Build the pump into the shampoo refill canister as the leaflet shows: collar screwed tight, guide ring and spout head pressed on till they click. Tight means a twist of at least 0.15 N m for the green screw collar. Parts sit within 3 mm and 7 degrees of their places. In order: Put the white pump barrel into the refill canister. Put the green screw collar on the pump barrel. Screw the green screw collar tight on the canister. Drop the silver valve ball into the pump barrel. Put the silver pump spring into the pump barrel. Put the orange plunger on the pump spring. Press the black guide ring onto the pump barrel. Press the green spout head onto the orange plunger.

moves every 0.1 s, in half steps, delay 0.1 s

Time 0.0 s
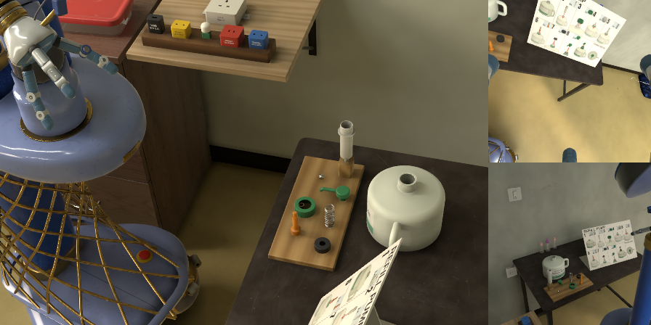C545 R411710504561563452440498420142t500418647i571541647m429541647e346670611

hold
B502500500
B508502500
B517503500
B525505500
B532506500
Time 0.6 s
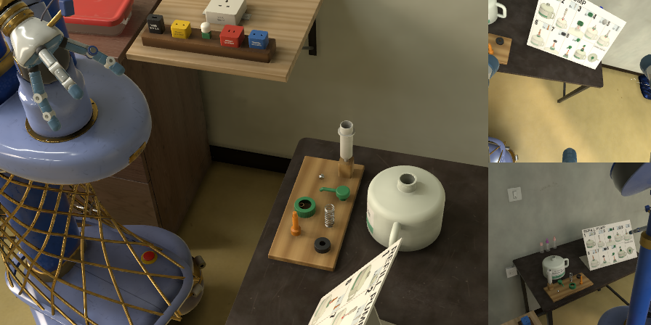C545 R417710501561563452440498420142t500418647i571541647m429541647e352670608

B538507500
B544508500
B547509500
B551509501
B552509501
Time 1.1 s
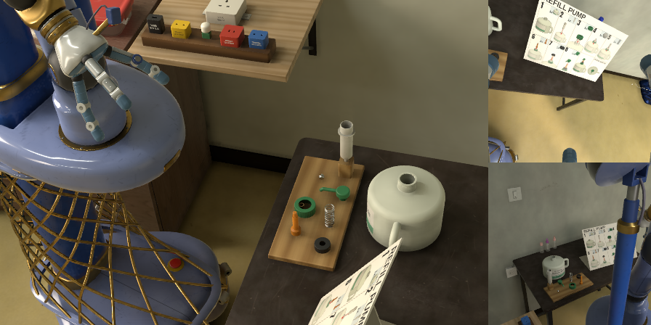C545 R439710493561563452440498420142t500418647i571541647m429541647e374670600

B550509500
B548509500
B545509500
B541508500
B535506500
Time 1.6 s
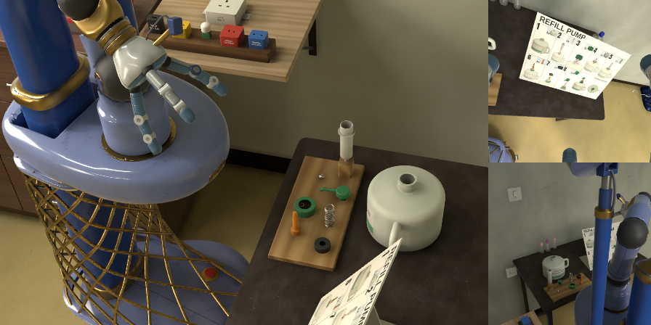C545 R463710484561563452440498420142t500418647i571541647m429541647e398670591

B528505500
B520504500
B511502500
hold
hold
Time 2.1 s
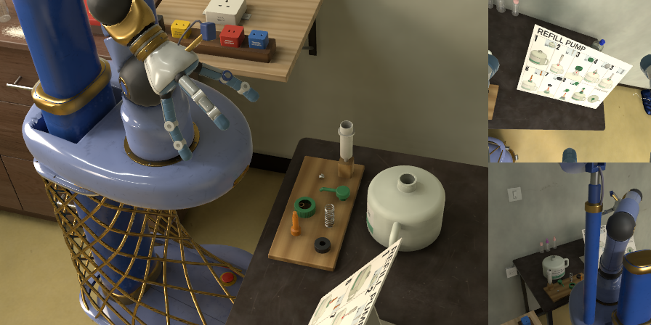C545 R471710480561563452440498420142t500418647i571541647m429541647e406670587

hold
hold
hold
hold
R502502500
R514512502504498501500
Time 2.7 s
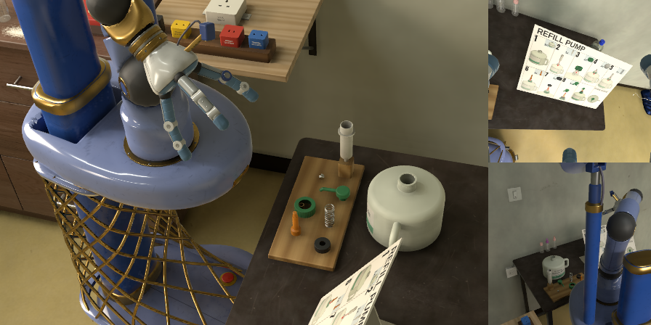C545 R471710480561563452440498420142t500418647i571541647m429541647e406670587

R540530509509494505500e498488472
R569554519515490510500e496482452
R593576534518486516500e501476433
R612594555521482519500e512472422
R622606580519478522500e525472414
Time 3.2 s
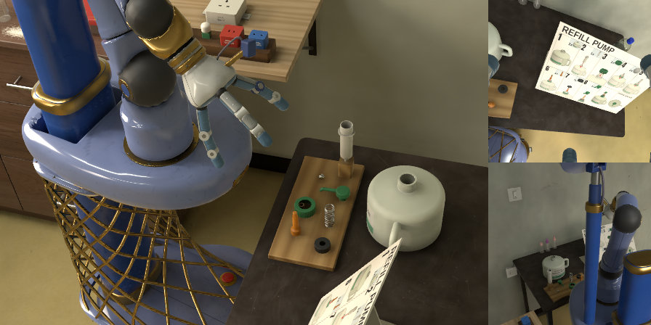C545 R490726488557575467448503415142t500418647i571541647m429541647e407665573

R622616609517474524500e541474414
R613618632513470524500e556478420
R595614649511468523500e567482432
R571606654509468521500e572488450
R545594649506470517500e570494468
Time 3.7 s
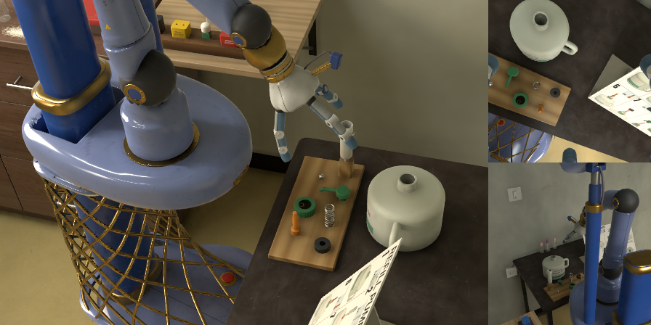C545 R516757523544589489470503405142t500418647i571541647m429541647e423660555

R527580638504474514500e562498483
R511562612503478510500e552500493
R501544579503484508500
R497522541503490504500
hold
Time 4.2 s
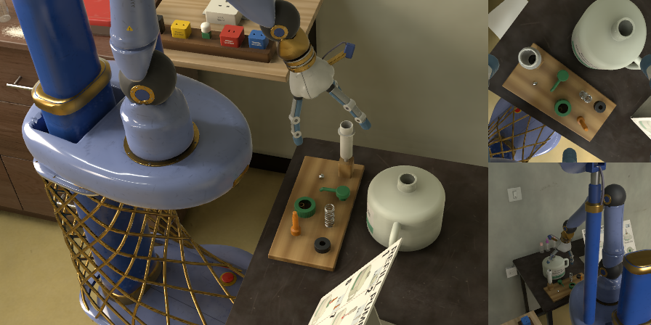C545 R519772548536593497486502401142t500418647i571541647m429541647e435659553

R500500502
hold
hold
R505504507501500504500t500504500i496498500m504498500
R510508515501500510500t500510500i492495500m509495500
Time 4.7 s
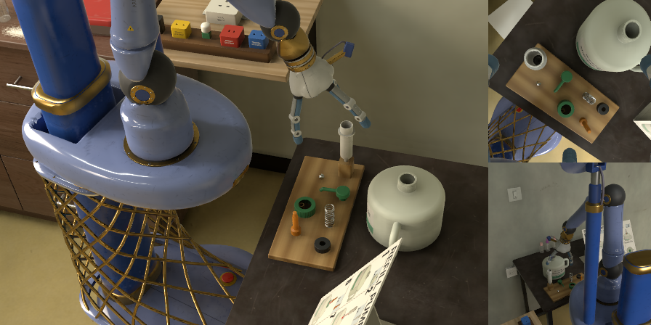C545 R519772549535593498487503401142t500419647i570540647m430540647e436660553

R520514526500500516500t500512500i490494500m510494500
R525520533501498522500t500510500i491495500m509495500
R530528540502498526500t500507500i491495500m509495500
R532534544502498528500t500505500i491495500m509495500
R527536539502498526500t500505500i491495500m509495500
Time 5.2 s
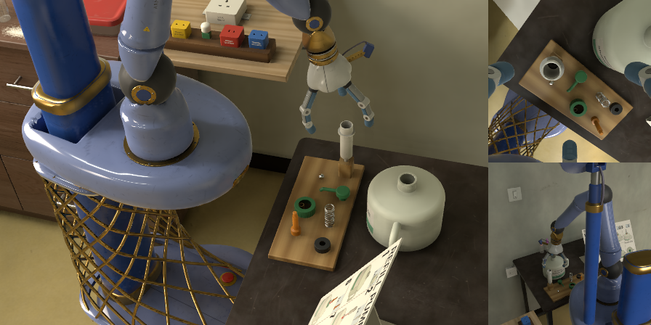C545 R525778557518598499487501401115t500433647i557533647m444533647e450662553

R522534529503498524500t500506500i491495500m509495500
R513528518503498520500t500507500i491495500m509494500
R507520507502498512500t500508500i491494500m509494500
R502510502t500508500i490494500m510494500
Rt500508500i490494500m510494500
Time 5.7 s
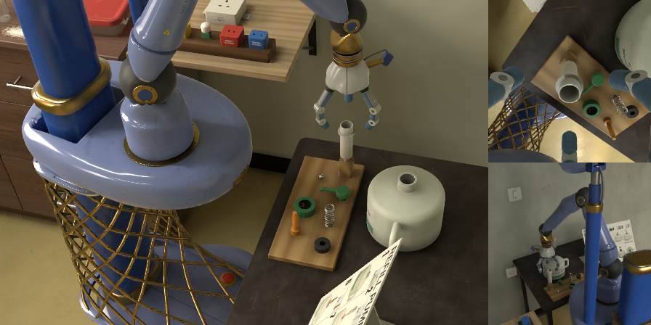C545 R528785563500600500489500401088t500444647i543525647m457524647e467668554

R500500500500500500500t500508500i490494500m511494500
Rt500508500i489494500m511494500
Rt500510500i490495500m505497500
Rt500512500i495497500m505497500
Rt500512500i497498500m504498500
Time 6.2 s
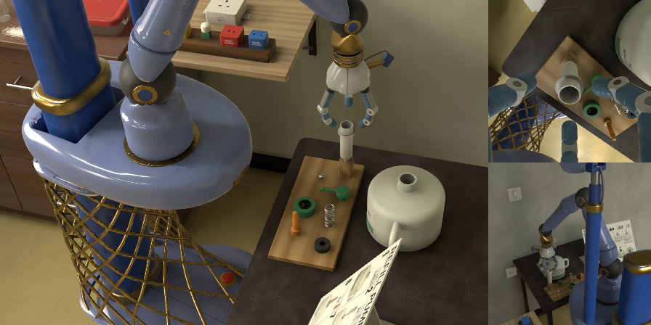C545 R528785563500600500489500401055t500459647i528516647m470517647e468668554

Rt500513500i496497500m505497500
R498508500t500512500i495497500m505497500
R498518500t500506500i495497500m505497500
R498524498t500502499i497499499m503499499
R500524498t500505498i492496497m508496497
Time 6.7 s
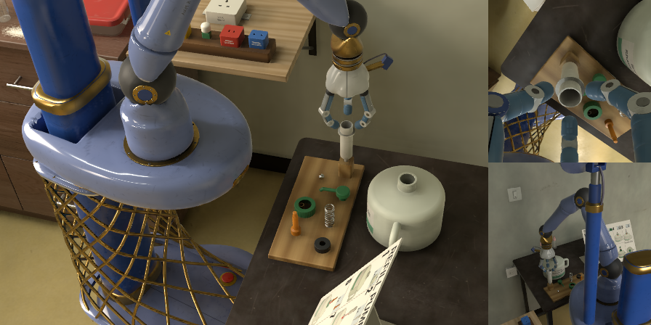C545 R528788563500600500489500401037t500473647i523513647m477513647e469669554

R500520500t500502500i499500500m502499500
R500514500
R498508500i502501501m498501501
hold
hold
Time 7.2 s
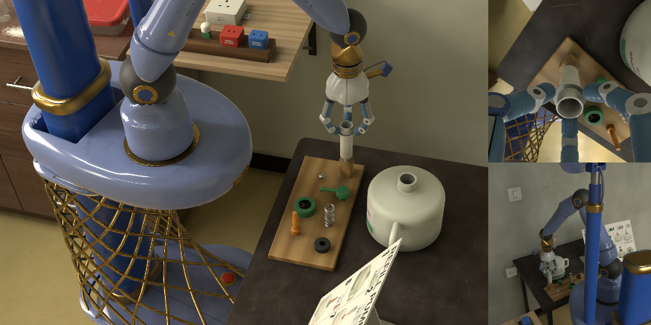C545 R528792563500600500489500401033t500475647i521512647m479512647e472670554

Rt500501500
Rt500506500i496497500m504498500
R500500500
Rt500506500i496498500m504497500
Rt500506500i495498500m504497500
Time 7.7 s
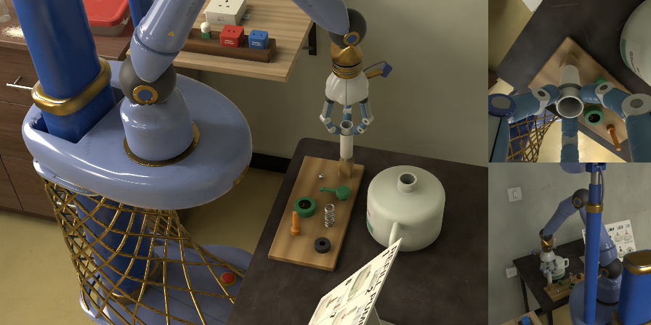C545 R528792563500600500489500401025t500480647i518510647m482511647e472670554

Rt500503498i496498498m503498498
Rt500507496i490494495m510494495
R500488500t500512494i485490491m516491491
R500474500t500513494i484490491m517491491
R500456500i484491491
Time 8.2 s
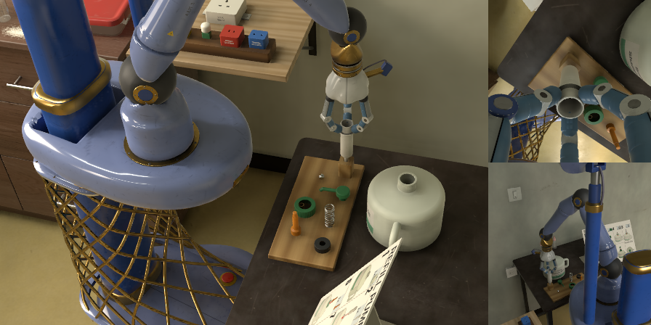C545 R528790563500600500489500401021t500482646i517509646m483510646e471670554

R502440498
R507424489501500490500
R517414476500500474500
R532412451498500458500
R547420429497500450500
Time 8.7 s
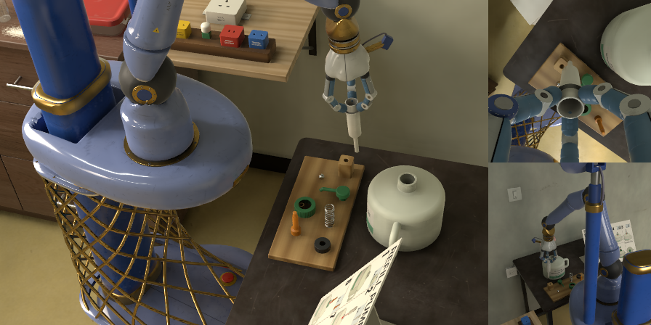C545 R532770557518598500489502401021t500483646i517509646m483510646e453663553

R559434415494500458500
R565448410490502473500
R565464414491502491500
R562476421493502509500
R554488434500500530500
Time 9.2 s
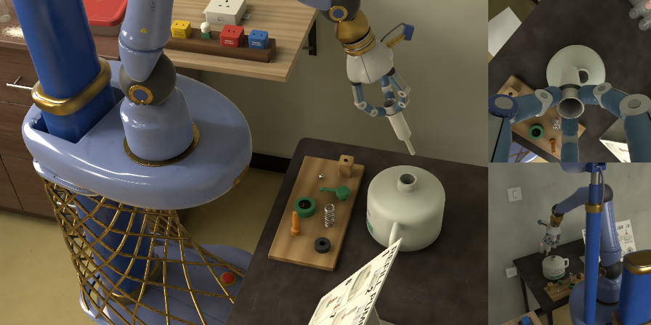C545 R548757537537593495489499401021t500483646i517509646m483510646e451662550

R545496447504500548500
R531506463507500550500
R519512479507500539500
R507510491505500522500
R502504498
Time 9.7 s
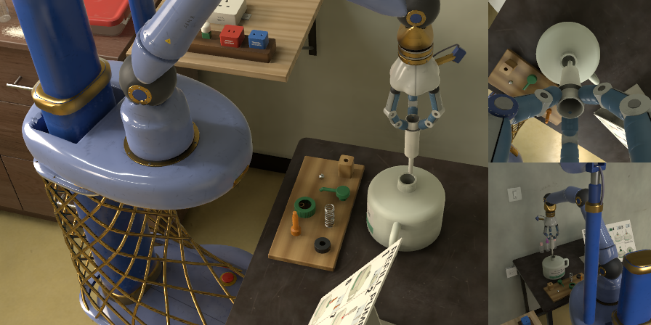C545 R556758527500600500489500401021t500483646i517509646m483510646e478675542

hold
Ri484493491
R500502500
R500512500
R500524500
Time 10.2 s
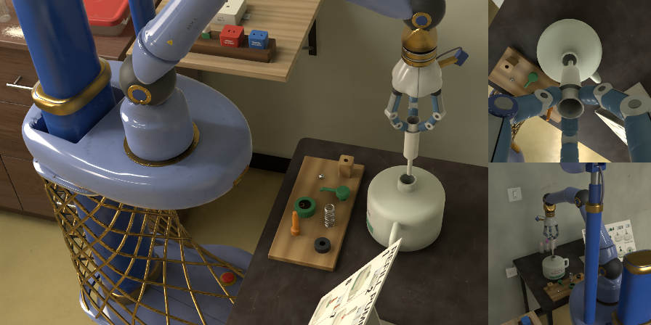C545 R556759527500600500489500401021t500483646i516509646m483510646e478675542

R500538502
R498546502
R498548500
R500546498
R500538500
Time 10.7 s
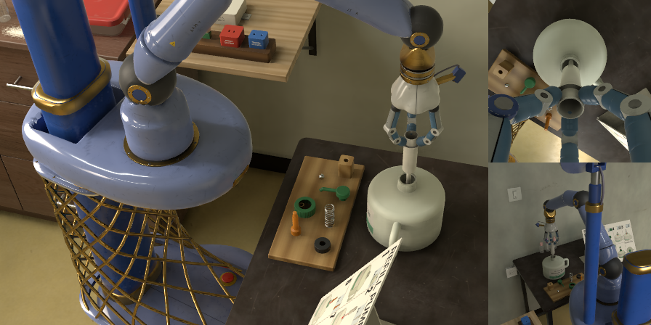C545 R556771527500600500489500401021t500483646i516509646m483510646e481677542

R500530500
R498526500
R500530500
R500540500
R500550500
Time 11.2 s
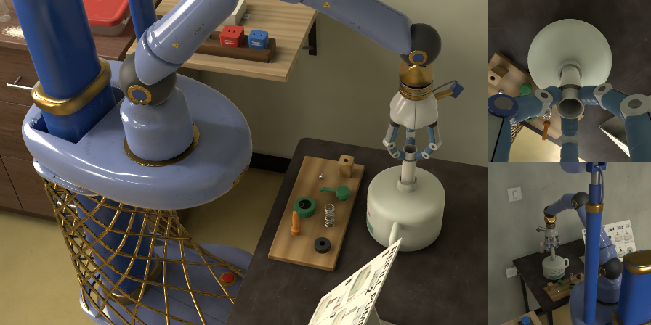C545 R556778527500600500489500401021t500483646i516509646m483510646e483679541

R498554500
R498552500i485492492m517493491
R500540500
R500528500
R500516500
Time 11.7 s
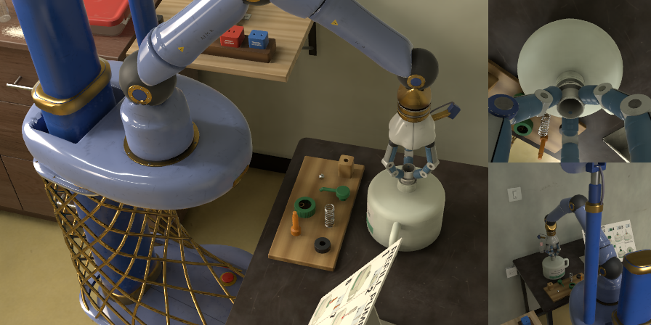C545 R556791527500600500489500401021t500483646i517509646m484510646e488684540

R500508500
R500502500
hold
hold
R500500500500498502500t500509496i487494494m512493494
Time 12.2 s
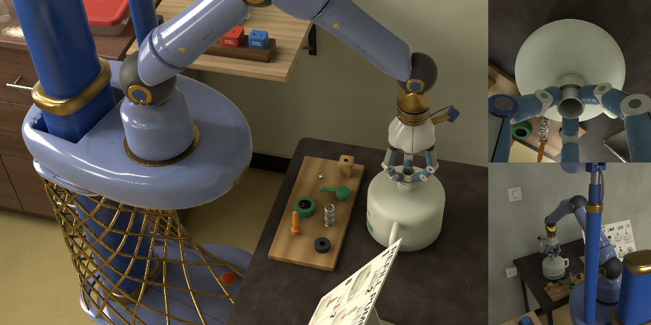C545 R555793527500600500489500401021t500483646i517509646m484510646e489684540

R500500500500496502500t500503499i496498498m504498498
Rt500499500i501500500m499500500
Rt500499500i501500500m499501500
Rt500498500i501501500m499501500
R500498498t500498500i502501500m499501500
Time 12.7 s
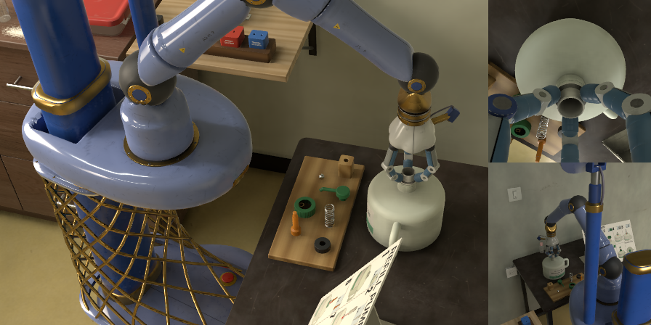C545 R555793527499600500491500400025t500481647i519510646m482511646e489685540

R500492498500502500500t500493500i505503500m495503500
R500484500500504498500t500488500i510506500m490505500
R498474502t500484500i513508500m486507500
R496466503497496496500t500486500i512507500m488506500
R489464510497486490500
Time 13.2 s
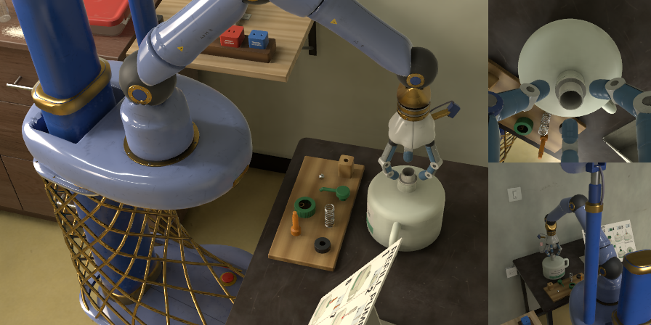C545 R555789527501600500490500401051t500466647i529516646m471517646e488683540

R478468517496474482500
R463480523491460475500
R447494529486446470500
R436508533482436470500
R428520532476428475500
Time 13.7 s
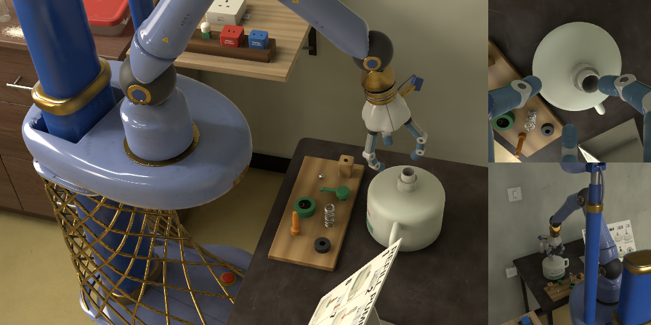C545 R547784533522597495523490403063t500460647i535520646m466520646e473672543

R423532529471422482500
R419542525470416490500
R418548519468414500500
R419554513467412509500
R422556509467412513500
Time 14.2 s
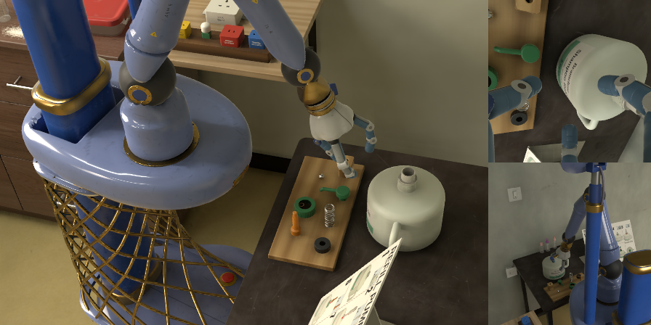C545 R526794539538592494580464451063t500460647i535520646m466520646e462666547

R432558501468414516500
R441556498471416522500
R447552495475420528500
R451550493484424532500
R460546491490432534500
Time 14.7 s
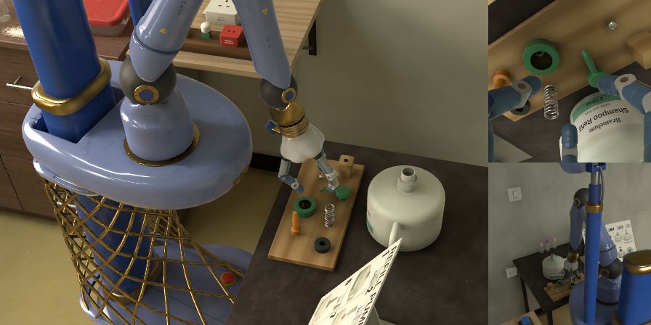C545 R509809539524597495593478531063t500460647i535520646m466520646e471670552

R475540491496440533500
R487532494500450528500
R495522497503466520500
R496516501504480514500
R498508500503490508500
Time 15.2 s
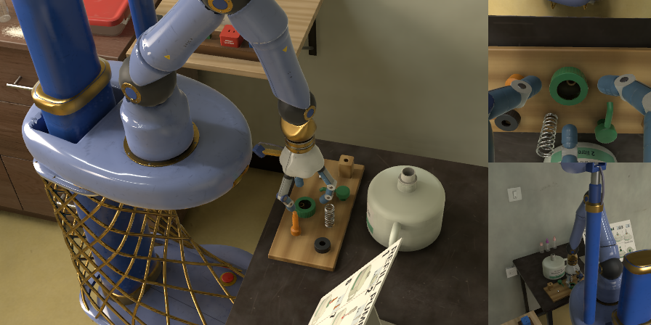C545 R504818537501600499571500571063t500460647i535520646m466520646e477679525

hold
hold
hold
R500508498t500505500i496498500m504498500
R500518498
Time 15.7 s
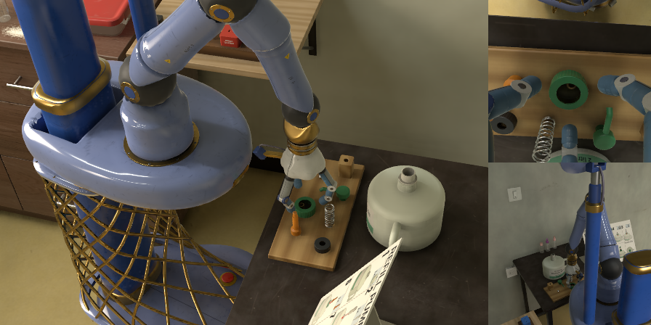C545 R503819537499600500570500572062t500461647i534519646m466519646e477680524

R500526498500500498500t500505500i496498500m504498500
R502526500t500505500i496498500m504498500
R500522500t500505500i496498500m504498500
R500514500t500505500i496498500m504498500
R500508500t500505500i496498500m504498500
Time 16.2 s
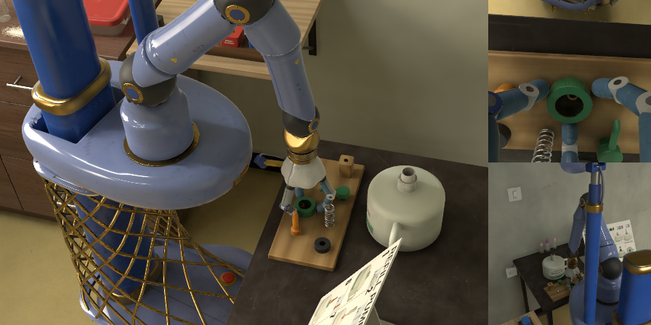C545 R504825537500600500570500572047t500470647i528516646m472516646e483683527

R500504500t500505500i496498500m504498500
Rt500505500i496498500m504497500
Rt500503499i496498499m503498499
Rt500510496i487492495m513492495
Rt500517492i478487489m522487489
Rt500519491i476486487m524486487
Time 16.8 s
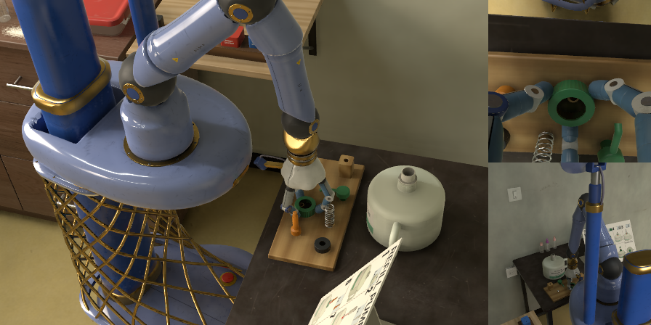C545 R504825537500600500570500572041t500473647i526515646m475515647e484684528

R500492500i477486488
R500484500
R500472500
R502462500
R508454499499494494500
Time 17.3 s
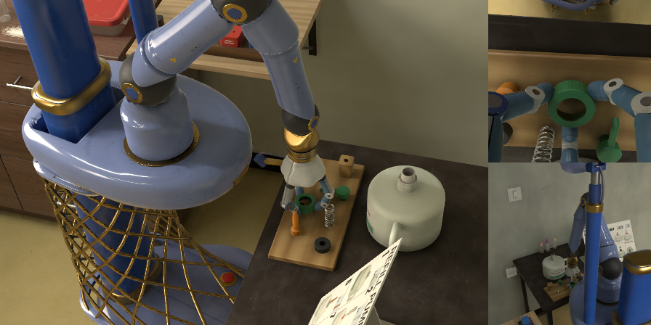C545 R504821537500600500570500572039t500475646i525514646m476514646e478680525

R518448496496484488500
R531444494493468479500
R545440492488456471500
R557436490484444470500e451462541
R567434487478434471500e455470536
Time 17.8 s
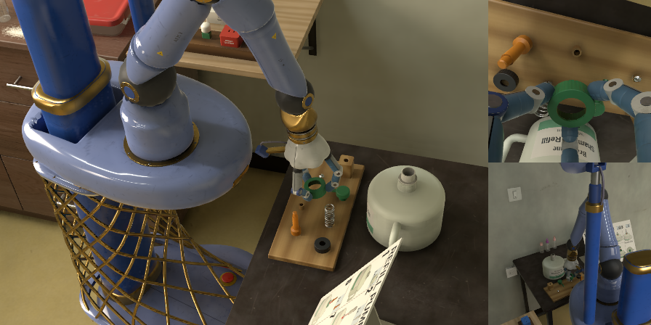C545 R511808535515599496553495585039t500475646i525514646m476514646e468672530

R574434484472426475500e462480517
R578434483470420484500
R580438481469420494500
R580442481468418502500
R578446483469418508500i476487488
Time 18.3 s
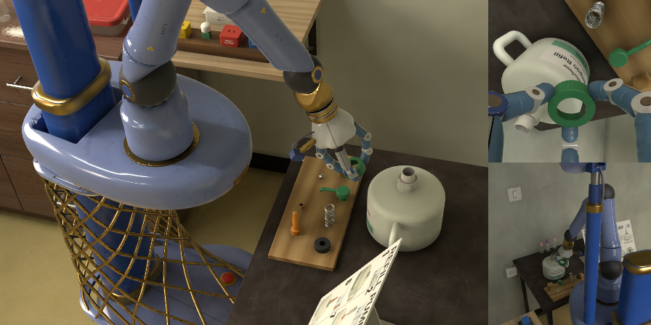C545 R531791532537593492488513598039t500475646i525514646m476514646e459668530

R575454486472418516500
R567462487479422527500
R561470488487428536500
R551478491495438539500
R542488494499448538500
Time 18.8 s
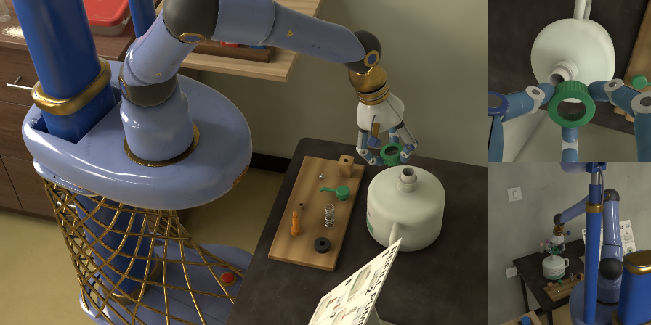C545 R549779528523597495424521561039t500475646i525514646m476514646e465681509

R530498496502462532500
R518508498503476522500
R508506499502488512500
Rt500517493m524488488
hold
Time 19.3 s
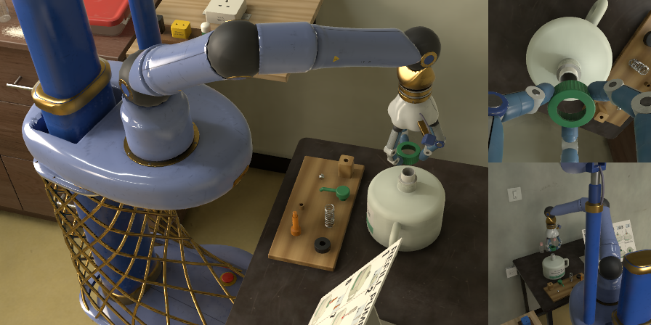C545 R555778527499600501406499534039t500475646i525514646m476514646e480695505

hold
R502512500498500498500
R502526500
R502538500
R502544500
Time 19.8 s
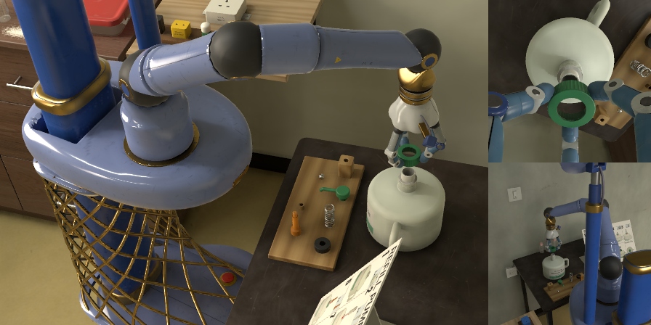C545 R556782527500600500406500534039t500475646i525514646m476514646e481696505

R502544500
R500540500
R498530500500500498500
R498524500
R500518498
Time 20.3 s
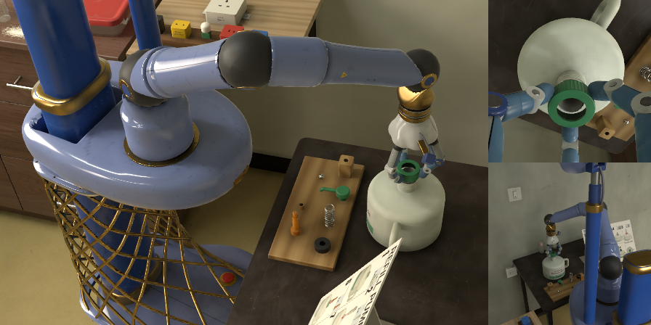C545 R556792527500600499406501534039t500475646i525514646m476515646e483700504

R500514498
R500510500
R500506502
hold
R500502500
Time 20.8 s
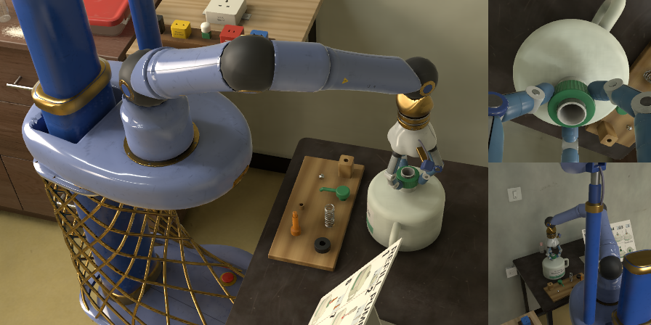C545 R556795527501600499406501534039t500475646i525514646m476514646e484701504

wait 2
R500502500500510500500
R500502500500530500500i476488488
R500502500500558500500
R500502500500586500500
R498502500500606500500
